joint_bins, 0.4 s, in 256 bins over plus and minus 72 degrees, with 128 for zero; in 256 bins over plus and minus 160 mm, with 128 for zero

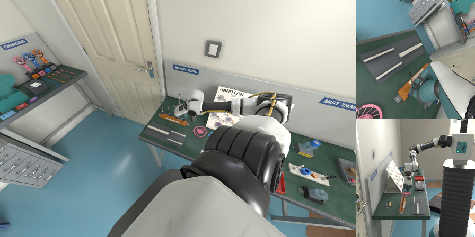R joints -29 71 114 56 -43 -14, 344 -443 908, -4 -28 -96, 78 59 -20, 0, tips 15 37 125, 17 51 125, 7 44 69, -10 41 61, -22 40 55. Torso joints 444. Base. Head -48 52. Camera 41 -62 1540, 41 -45 -79, -74 -67 0

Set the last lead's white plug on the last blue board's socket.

145 124 107 171 121 108 0 128 128 128 128 128 128 128 128 128 128 128 128 128 128 128 128 128 128 128 128 128
